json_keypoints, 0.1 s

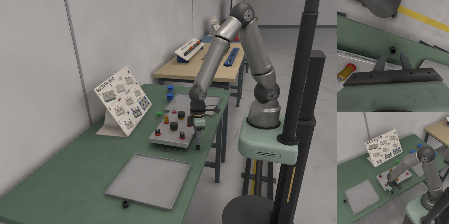R 315 223 61, 0 0 -100, -40 92 0, 40. Base. Camera 60 1218 700, 33 -84 -44, -94 -35 -5
{"arm": {"points": [315.4, 223.4, 181.0, 327.1, 195.5, 61.0, 302.8, 250.8, 61.0]}, "base": [0.0, 0.0, 0.000]}

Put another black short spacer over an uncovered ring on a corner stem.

{"arm": {"points": [315.3, 223.3, 179.0, 327.2, 195.5, 59.0, 302.8, 250.8, 59.0]}, "base": [0.0, 0.2, 0.000]}
